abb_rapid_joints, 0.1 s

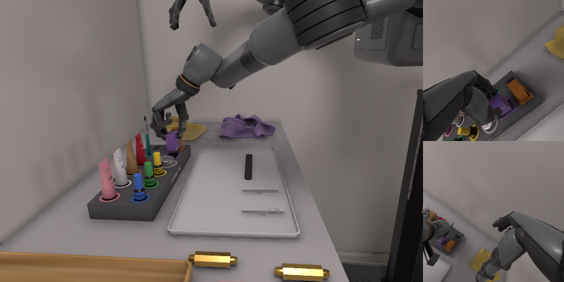R joints 81 53 -47 91 -116 91 -130, 603 -70 1176, 0 0 -100, 100 0 0, 96, tips 17 -13 122, 29 106 123, 6 107 125, -18 107 121. L joints 63 47 -80 95 37 -58 76, 652 83 880, -1 0 -100, -100 5 1, 23, tips 16 -26 123, 25 -66 125, 6 -66 125, -13 -42 57. Torso joints 672. Camera 428 842 1108, 14 -94 -31, -99 -13 -4
T_ROB_R: MoveAbsJ [81.1,53.0,-47.1,91.4,-116.1,90.9,-130.5], vmax, fine, tool0;
T_ROB_R: g_MoveTo 96.0;
T_ROB_R: Set_thumb [16.8,-12.7,121.9];
T_ROB_R: Set_index [29.1,105.9,123.5];
T_ROB_R: Set_middle [5.6,107.0,124.6];
T_ROB_R: Set_ring [-18.0,106.8,121.1];
T_ROB_L: MoveAbsJ [63.0,47.1,-80.4,95.4,37.1,-57.9,76.0], vmax, fine, tool0;
T_ROB_L: g_MoveTo 23.3;
T_ROB_L: Set_thumb [16.4,-26.2,123.5];
T_ROB_L: Set_index [25.3,-66.2,124.8];
T_ROB_L: Set_middle [5.6,-65.8,124.5];
T_ROB_L: Set_ring [-13.5,-42.1,57.2];
Set_torso [672.1];

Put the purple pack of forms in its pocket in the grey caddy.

T_ROB_L: MoveAbsJ [62.5,45.6,-80.7,93.5,35.7,-57.3,76.7], vmax, fine, tool0;
T_ROB_L: g_MoveTo 8.6;
T_ROB_L: Set_thumb [17.8,-37.3,121.0];
T_ROB_L: Set_index [24.3,-59.7,123.0];
T_ROB_L: Set_middle [5.6,-60.1,122.5];
T_ROB_L: Set_ring [-13.3,-41.3,57.7];
